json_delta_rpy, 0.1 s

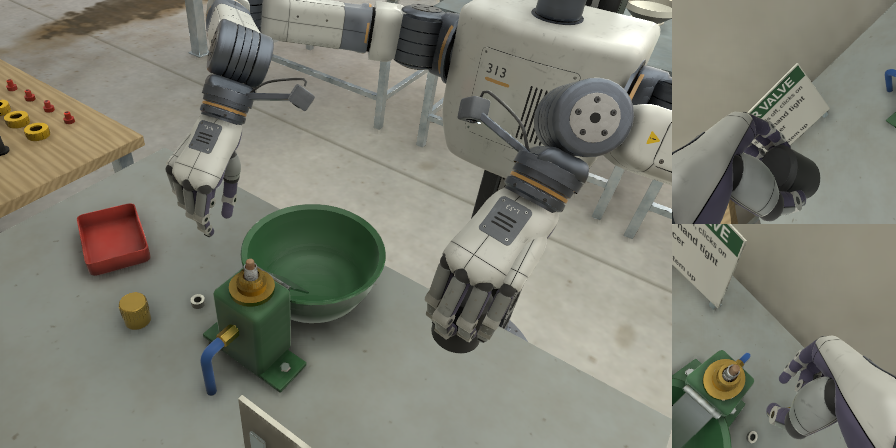R 591 -234 1023, 0 0 -100, 98 19 0, 15, tips 15 26 124, 15 68 125, 6 44 73, -10 40 65, -22 39 59. L 567 115 1073, 0 0 -100, -99 17 0, 48, tips 15 -13 125, 21 -75 125, 5 -76 126, -13 -68 121, -28 -70 110. Base. Camera 962 214 1508, -63 -42 -65, -59 81 5

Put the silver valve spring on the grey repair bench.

{"right": {"position": {"x": 0.5, "y": 16.0, "z": -2.8}, "rotation": {"roll": 0.0, "pitch": 0.1, "yaw": 1.2}, "grip": 0.20}, "left": {"grip": 0.33}}
